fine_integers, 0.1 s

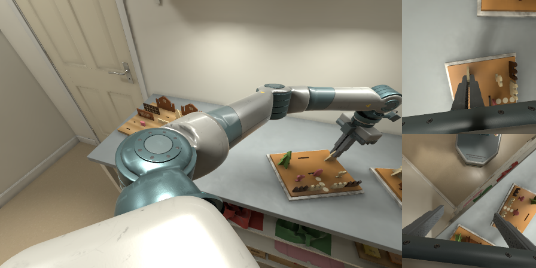R 601 -25 300, 0 0 -100, 0 100 0, 128. L 773 295 71, 0 0 -100, -27 -96 0, 5. Base. Head 69 43. Camera 87 78 604, 26 68 -68, 93 -36 0
60062,-2488,30011,-19,-31402,14,12800,77266,29537,7070,31099,-4232,-3,498,0,0,0,12045,7505

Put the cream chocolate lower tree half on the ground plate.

60059,-2473,30010,-20,-31411,1,12800,77240,29462,6936,31092,-4237,3,1798,4,-5,-3,12038,7505
